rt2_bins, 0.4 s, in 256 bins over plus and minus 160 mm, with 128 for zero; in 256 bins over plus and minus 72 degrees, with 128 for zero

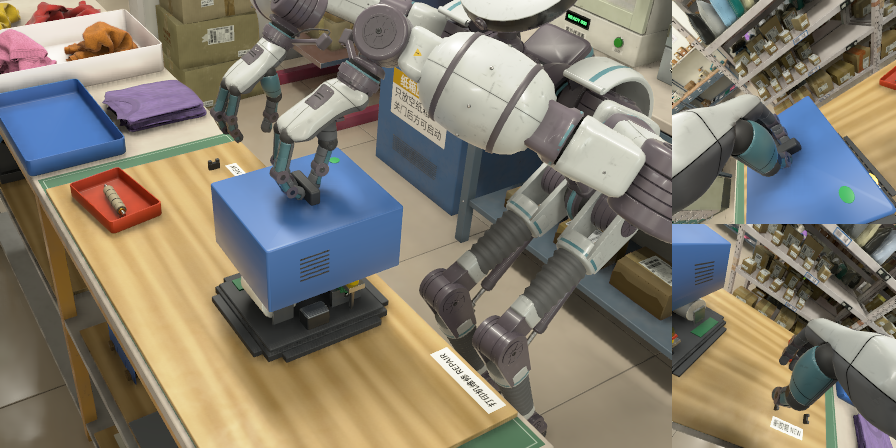R 664 -160 1054, -1 0 -100, 100 -4 -1, 43, tips 21 26 153, 30 89 155, 6 89 154. L 743 176 1141, 1 0 -100, -100 3 -1, 13, tips 21 -45 153, 30 -78 154, 6 -79 154. Base. Camera 1303 1100 1815, -46 -68 -57, -84 54 3

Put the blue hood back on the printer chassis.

0 128 128 128 128 128 128 163 128 128 128 128 128 128 128 128 128 117 104 127 128 128 128 255 128 128 128 128 128 128 128 128 128 128 128 128
